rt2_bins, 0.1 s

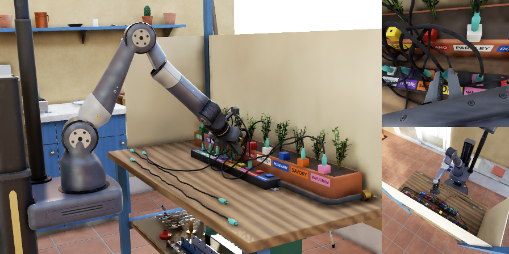R 621 -50 91, 65 24 -72, 36 -93 1, 12. Base. Camera -290 -1504 505, 44 88 -19, 89 -45 -4

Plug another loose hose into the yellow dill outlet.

0 129 129 126 129 128 127 254 128 128 128
